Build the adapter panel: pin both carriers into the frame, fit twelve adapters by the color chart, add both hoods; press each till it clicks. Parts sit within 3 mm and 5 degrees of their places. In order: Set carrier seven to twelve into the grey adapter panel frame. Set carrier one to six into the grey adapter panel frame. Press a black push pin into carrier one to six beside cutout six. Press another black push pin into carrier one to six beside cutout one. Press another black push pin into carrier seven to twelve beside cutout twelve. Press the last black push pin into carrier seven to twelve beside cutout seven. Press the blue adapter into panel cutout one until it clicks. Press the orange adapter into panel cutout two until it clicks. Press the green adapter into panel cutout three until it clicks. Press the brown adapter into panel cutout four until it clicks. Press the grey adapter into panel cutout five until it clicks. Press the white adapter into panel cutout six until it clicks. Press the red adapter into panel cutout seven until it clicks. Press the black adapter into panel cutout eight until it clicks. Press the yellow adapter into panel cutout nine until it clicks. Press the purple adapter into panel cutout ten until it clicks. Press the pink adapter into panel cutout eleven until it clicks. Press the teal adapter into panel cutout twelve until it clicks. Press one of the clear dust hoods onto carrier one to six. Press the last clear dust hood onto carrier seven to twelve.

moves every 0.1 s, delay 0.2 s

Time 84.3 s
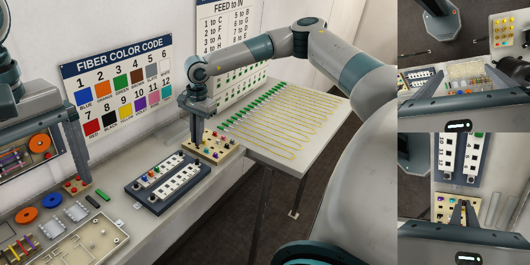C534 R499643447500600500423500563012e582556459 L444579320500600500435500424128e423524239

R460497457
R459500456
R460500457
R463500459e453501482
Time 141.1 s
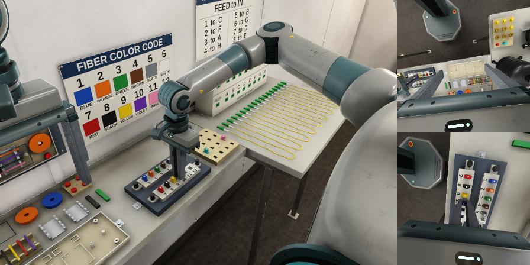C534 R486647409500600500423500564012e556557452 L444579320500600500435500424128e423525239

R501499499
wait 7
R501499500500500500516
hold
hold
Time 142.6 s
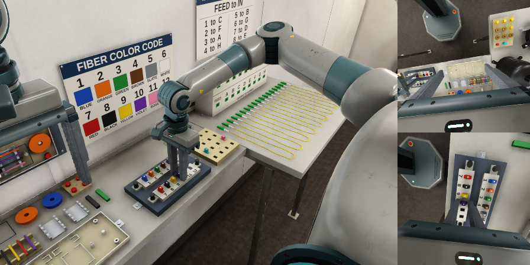C534 R486646408500600500423500563028e556556451 L444579320500600500435500424128e423525239

R527486536
R535492546
R538496552e553499514
R539499553
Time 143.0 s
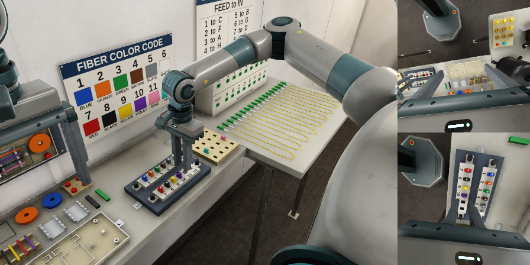C534 R492640416500600500423500563028e568554455 L444579320500600500435500424128e423525239

R539499553
R540500553
R539499553
R539499553e545502502
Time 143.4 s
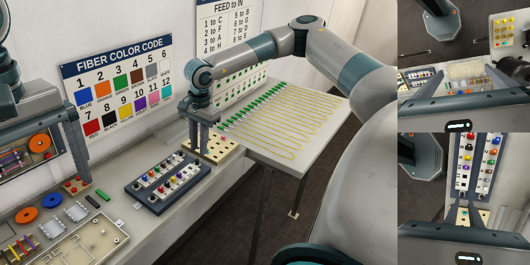C534 R503640432500600499423500563028e582554458 L444579320500600500435500424128e423525239

R539500552
R538500552
R531506542
R520514527
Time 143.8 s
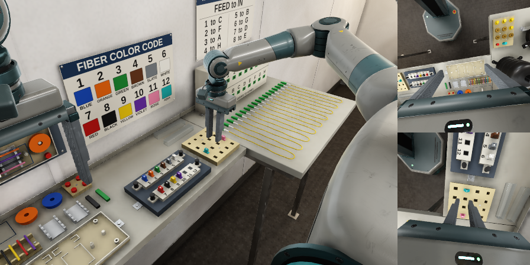C534 R516640451500600499423500563028e599556460 L444579320500600500435500424128e423525239

R510517512
hold
hold
hold
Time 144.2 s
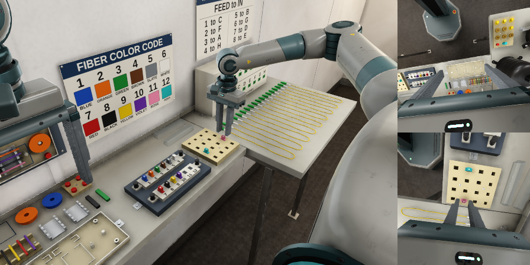C534 R524645463500600499423500563028e608559460 L444579320500600500435500424128e423525239

hold
hold
hold
R500505499
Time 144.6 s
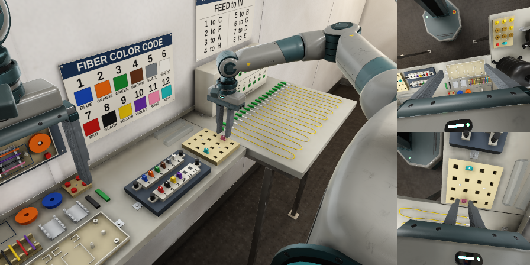C534 R524645463500600500423500563028e608559460 L444579320500600500435500424128e423525239

R500510499500499500500
R500513499
R501511499
R501507499
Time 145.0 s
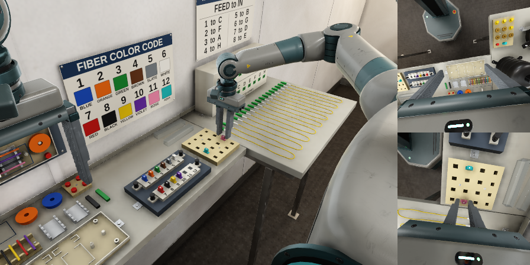C534 R524647463500600500422500563028e607560460 L444579320500600500435500424128e423525239

hold
hold
R500499499500500500473
hold
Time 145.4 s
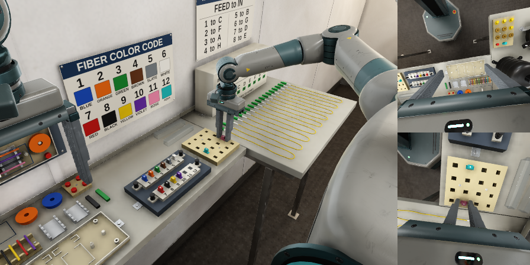C534 R524650463500600500422500563028e607561460 L444579320500600500435500424128e423525239

hold
hold
R501497499
R501487499
R499476497e500487499
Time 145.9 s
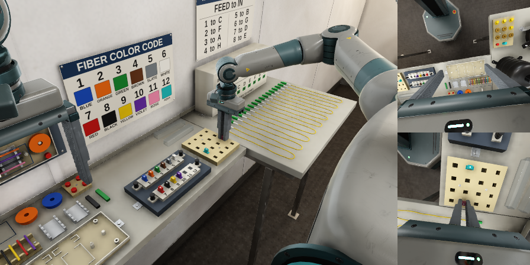C534 R524650463500600500422500563012e607561460 L444579320500600500435500424128e423525239

R491471486
R482474472
R472483457
R465491448
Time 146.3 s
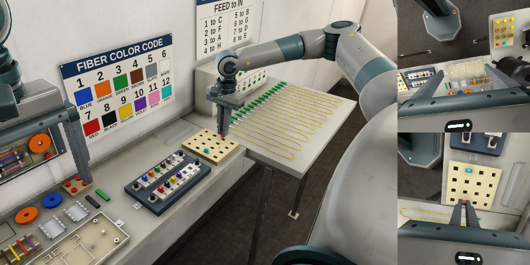C534 R522642459500600500422500563012e605557460 L444579320500600500435500424128e424526239

R462497444500500500500
R461499443e449495498
R462500443e445494495
R462499442
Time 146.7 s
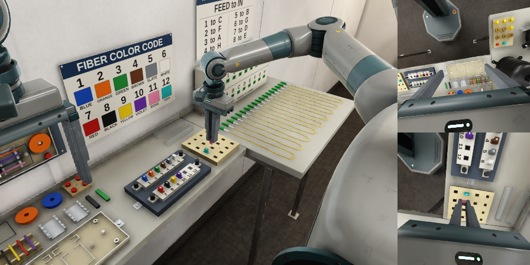C534 R509640441501600500422500563012e590555459 L444579320500600500435500424128e424525239

R462500443
R463500445
R471504456
R480508469
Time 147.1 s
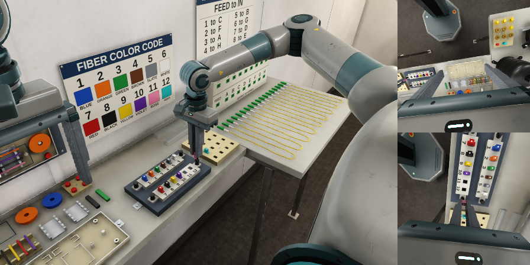C534 R496640422500600500422500563012e571554456 L444579320500600500435500424128e423525239

R490507483
hold
hold
hold
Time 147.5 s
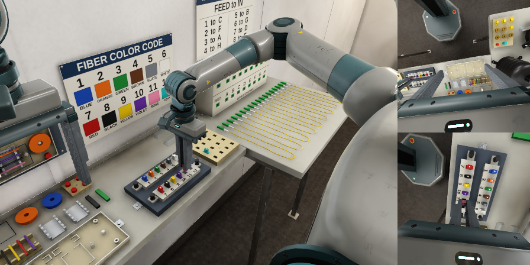C534 R490642413500600500422500563012e563555454 L444579320500600500435500424128e423525239

hold
R501502500
R501505500
R501509500
R501512500
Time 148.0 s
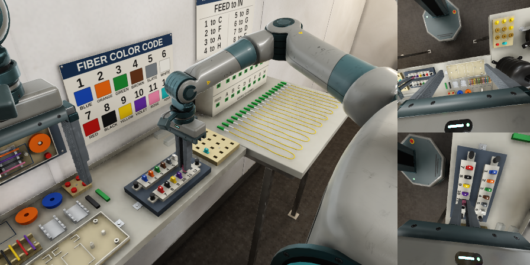C534 R490642413500600500422500563012e563555454 L444579320500600500435500424128e423525239

R501516500
R501519499
R501519499
R501517499e496508499
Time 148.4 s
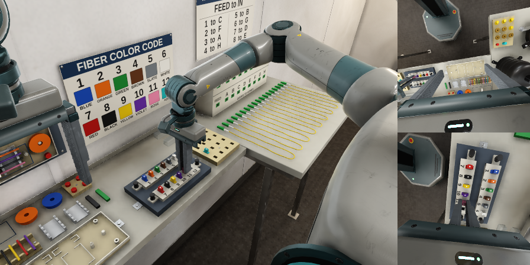C534 R490646413500600500422500563012e562557454 L444579320500600500435500424128e423525239

R501509499
R501503499
R501500499
R501498499
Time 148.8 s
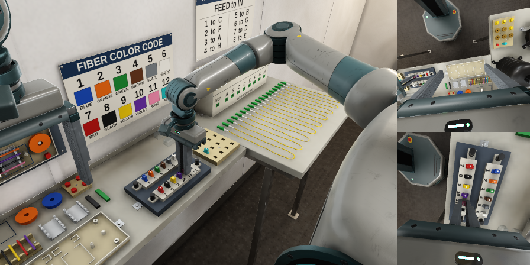C534 R490647413500600500422500563012e562558454 L444579320500600500435500424128e423525239

R501497499
hold
R501497499
hold
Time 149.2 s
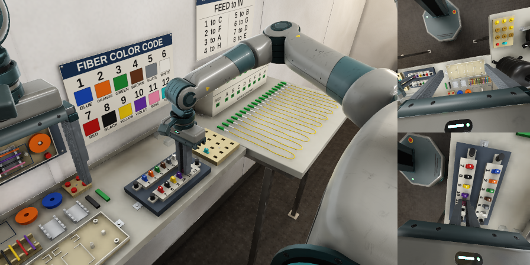C534 R490647414500600500422500563012e562557454 L444579320500600500435500424128e423525239

hold
R501499499
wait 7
R501499500500500500516
hold
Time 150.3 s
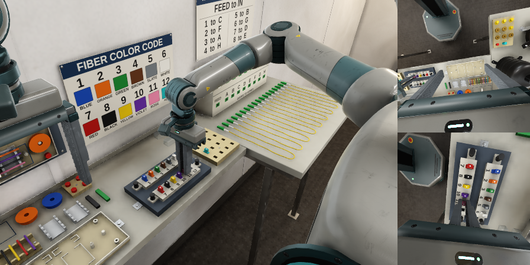C534 R490647413500600500422500563012e562557454 L444579320500600500435500424128e423525239

hold
hold
R501498500
R501490499
R503483503
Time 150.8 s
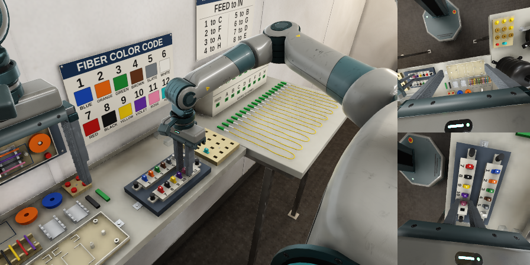C534 R490647414500600500422500563028e562557454 L444579320500600500435500424128e423525239

R511480515
R521483531
R530490546
R535495554e549499511
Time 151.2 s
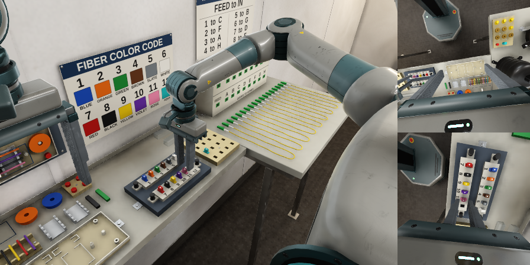C534 R492642416500600500422500563028e564555454 L444579320500600500435500424128e423525239

R537498558500501500500
R534501554
R525510539
R515517522
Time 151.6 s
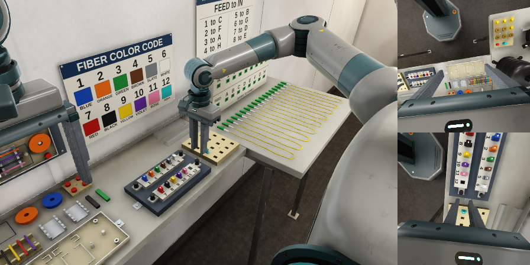C534 R503640435500600500423500563028e581554458 L444579320500600500435500424128e423525239

R507515509
hold
hold
hold
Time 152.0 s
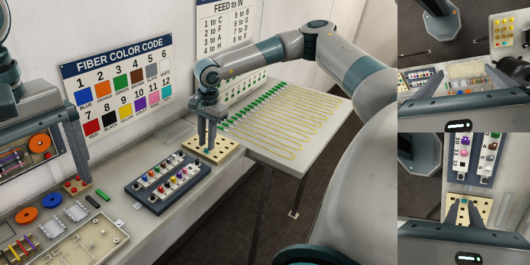C534 R508645443500600500423500564028e589558460 L444579320500600500435500424128e423525239

hold
hold
R500505499
R500511499500499500500
